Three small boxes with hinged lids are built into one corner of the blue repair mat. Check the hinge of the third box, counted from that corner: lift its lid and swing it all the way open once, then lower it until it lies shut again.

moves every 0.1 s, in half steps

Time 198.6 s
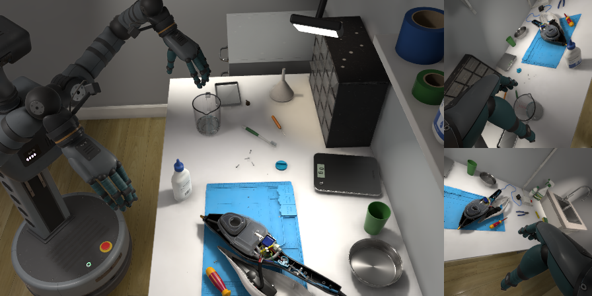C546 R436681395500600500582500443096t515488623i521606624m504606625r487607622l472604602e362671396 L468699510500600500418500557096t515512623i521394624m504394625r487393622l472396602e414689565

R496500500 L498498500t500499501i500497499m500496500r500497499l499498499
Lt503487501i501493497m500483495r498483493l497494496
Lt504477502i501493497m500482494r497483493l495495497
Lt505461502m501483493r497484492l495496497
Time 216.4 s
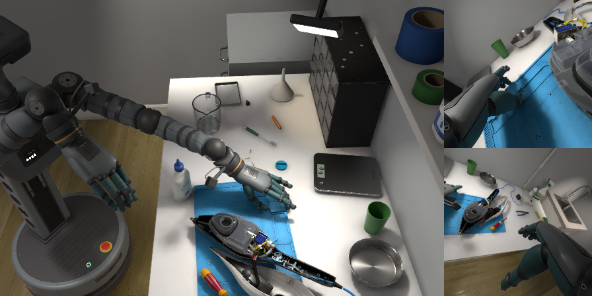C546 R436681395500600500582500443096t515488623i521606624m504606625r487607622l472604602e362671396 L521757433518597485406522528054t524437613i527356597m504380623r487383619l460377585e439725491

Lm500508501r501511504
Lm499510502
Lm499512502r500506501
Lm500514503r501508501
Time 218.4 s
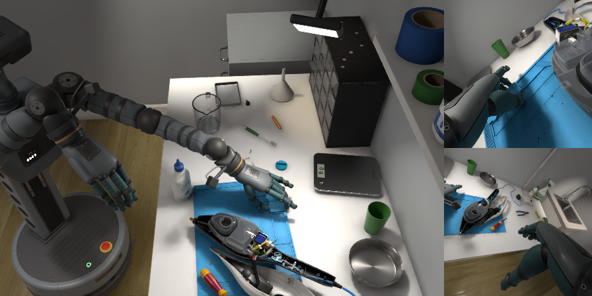C546 R436681395500600500582500443096t515488623i521606624m504606625r487607622l472604602e362671396 L522757433518597485406521528049t528434611i527356597m504384624r487390620l460377585e439724491

Lt502485489m501496499r500503503
Lm501501500
Lt500502500m500505501r501509503
Lt501510506m500509503r502511503
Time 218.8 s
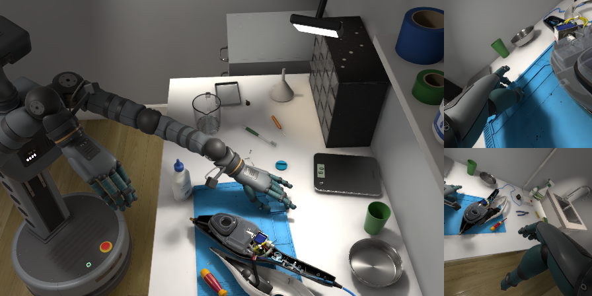C546 R436681395500600500582500443096t515488623i521606624m504606625r487607622l472604602e362671396 L522757434518597485406522528045t530430607i527356597m504382623r487390622l460377585e439725492

Lt503511507m499512504r502509502
Lt514500499m500503501r501502499
Lt511498498m500502501r500499498
Lt507494494m500501500r500499498
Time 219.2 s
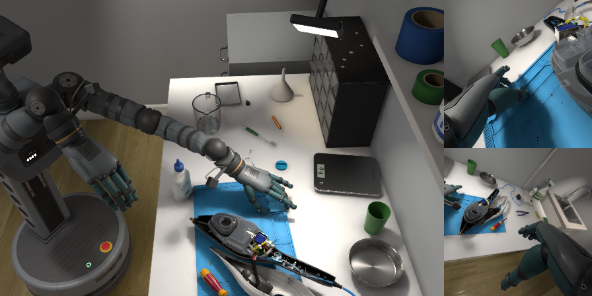C546 R436682395500600500582500443096t515488623i521606624m504606625r487607622l472604602e362671396 L522757433518597485406521528049t542433609i527356597m504383624r487390620l460377585e439725491

Lt501494494m500503500r501502499
Lt499494495m500505501r501504501
L494498501t498495495m501507501r502507503
L496490502m501509503r501507504
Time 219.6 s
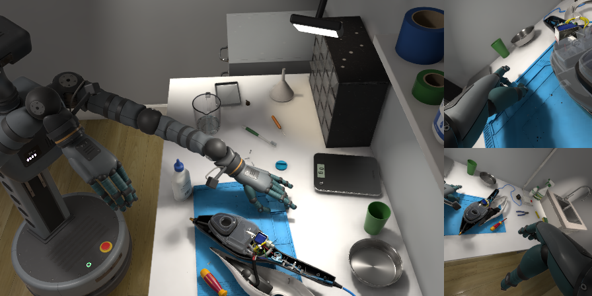C546 R437681395500600500582500443096t515488623i521606624m504606625r487607622l472604602e362671396 L522757434518597485406521528041t540426603i527356597m504384623r488391620l460377585e439725491

L498484504t499497496m501509503r501507504
L496480504t497495492m501509503r501507504
L494480505t497494491m500506502r500504503
L494484503t497495492m500503502r500501501
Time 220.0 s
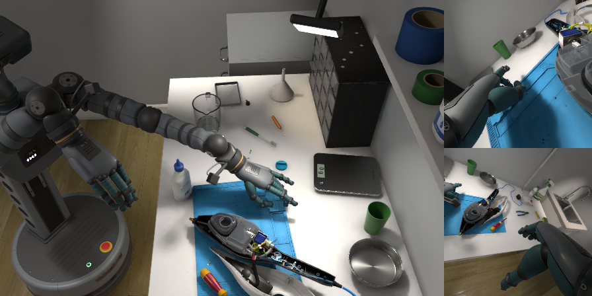C546 R436681395500600500582500443096t515488623i521606624m504606625r487607622l472604602e362671396 L522754434517597485406521528032t537421594i527356597m504391626r488396624l460377585e440723491

Lt498496493m499498500r499497497
Lm499494498r499495496
L496498502r500496497
Lt499499497r500498499
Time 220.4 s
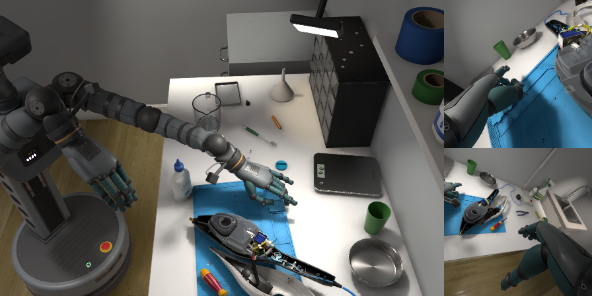C546 R436681395500600500582500443096t515488623i521606624m504606625r487607622l472604602e362671396 L522754434517597485406521528031t536417588i527356597m504386625r487392621l460377585e440723492

Lt499500498
Lt506502502m500493498r499496499
Lt517518516
Lt517517515r500497499
Lt514514510
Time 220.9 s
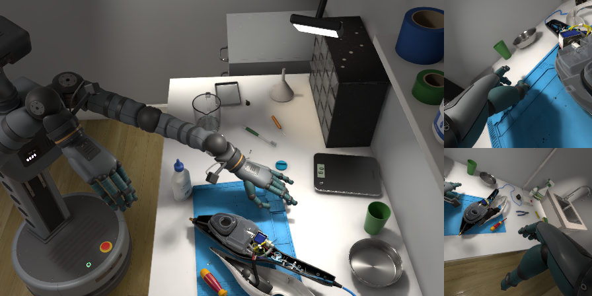C546 R436681395500600500582500443096t515488623i521606624m504606625r487607622l472604602e362671396 L522754434517597485406521528047t549430599i527356597m503379623r487388620l460377585e440723492

Lt507506503
hold
Lt503501500
Lt503501501
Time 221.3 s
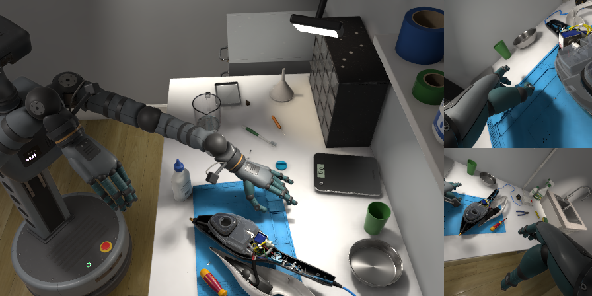C546 R436681395500600500582500443096t515488623i521606624m504606625r487607622l472604602e362671396 L522754434517597485406521528053t556435602i527356597m503379623r487388620l460377585e440723492

Lt503501501
Lt503501500
Lt503500500
Lt502500499
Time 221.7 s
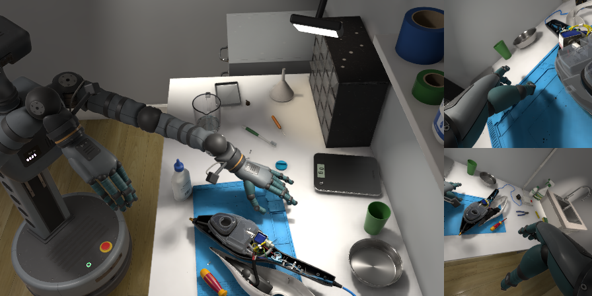C546 R436681395500600500582500443096t515488623i521606624m504606625r487607622l472604602e362671396 L522754434517597485406521528054t561437603i527356597m503379623r487388620l460377585e440723492

Lt503500499
Lt504502500
Lt504502500
Lt504503500
Lt505503500
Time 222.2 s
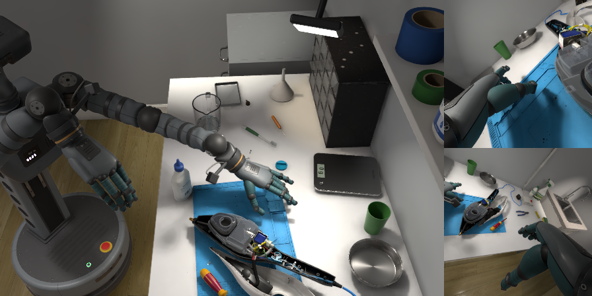C546 R436681395500600500582500443096t515488623i521606624m504606625r487607622l472604602e362671396 L522754434517597485406521528057t567439602i527356597m503379623r487388620l460377585e440723492

hold
Lt504502500
Lt503501500
L496496500t503500499
L496486500
L496474500t501499498
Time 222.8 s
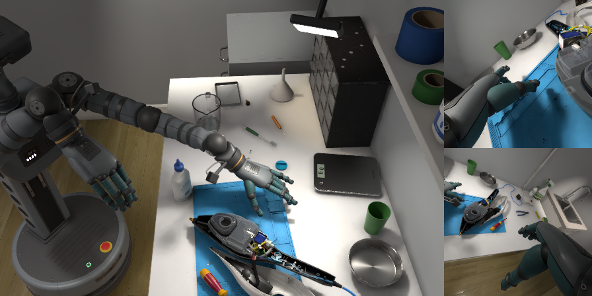C546 R436681395500600500582500443096t515488623i521606624m504606625r487607622l472604602e362671396 L522753434517597485406521528059t573441602i527356597m503379623r487388620l460377585e440722492

L496470502t501499498
L496474502t500497498
L496484502t499496497
hold
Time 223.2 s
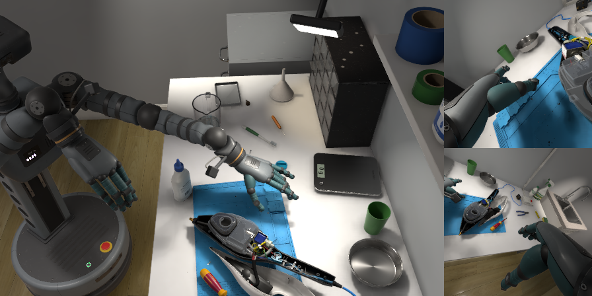C546 R436681395500600500582500443096t515488623i521606624m504606625r487607622l472604602e362671396 L522748434517597485406521528056t573438599i527356597m503379623r487388620l460377585e440720491

Lt499497497
Lt500498498
Lt497508506i498517516m500528505r500526503l503513513
Lt483529521i495552528m500534503r500522502l512535524
Lt456550527i495546525m500524501r500512501l511526519
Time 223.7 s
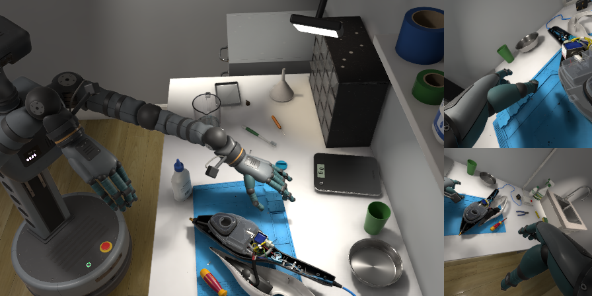C546 R436681395500600500582500443096t515488623i521606624m504606625r487607622l472604602e362671396 L522748434517597485406521528042t568446605i524376614m503402627r487407622l465391599e440720491

Lt449553520i497525511m501501499r500495499l507509506
Lt464540508i499499502m500488499r500490499l502495498
Lt482529498i499494500m500486499r501490500l500492496
Lt493517498
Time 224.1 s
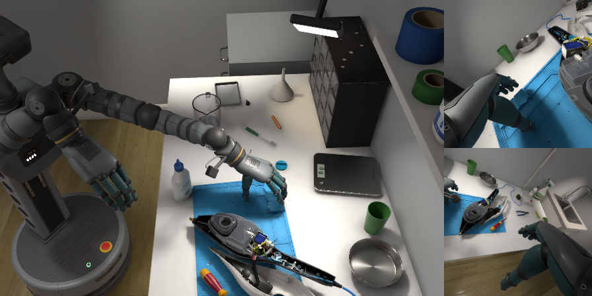C546 R436681395500600500582500443096t515488623i521606624m504606625r487607622l472604602e362671396 L522748434517597485406521528089t519502625i521398625m504398625r487399622l471399604e440720491

Lt496511497i500497499r500495500
Lr500497500
Lt499502500
Lt502487502i501492497m500490499r499493498l498494496
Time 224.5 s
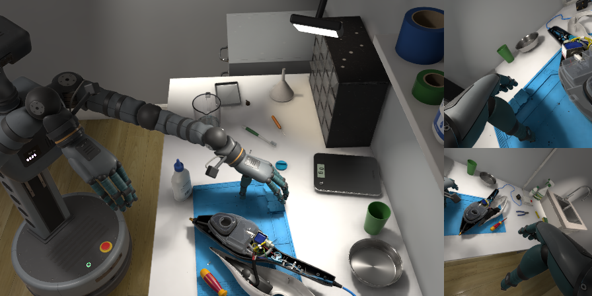C546 R436681395500600500582500443096t515488623i521606624m504606625r487607622l472604602e362671396 L522748434517597485406521528096t515513623i521395624m504394625r488394622l472398603e440720491

Lt504473503i502486494m500488498l497495497
Lt505460503m500489498l497495497
Lt504461497i502491495m500492498l498495497
Lt504460490i501493495l498495496
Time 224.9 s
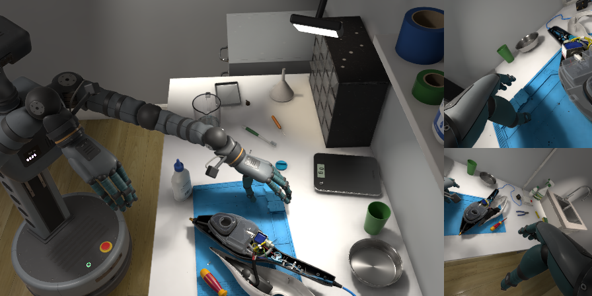C546 R436681395500600500582500443096t515488623i521606624m504606625r487607622l472604602e362671396 L522748434517597485406521528078t520474626i523381618m504381623r487388620l469393601e440720491

Lt505462485i501493495l498494496
Lt504473488l499495496
Li501493495l499495496
Li501493495l499496496
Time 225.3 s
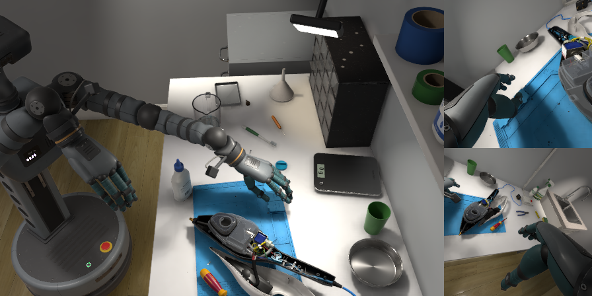C546 R436681395500600500582500443096t515488623i521606624m504606625r487607622l472604602e362671396 L522748434517597485406521528044t525437612i524378616m504378622r487388620l468389597e440720491

hold
Li500493495
Li500494495
Lt497499499i500494495
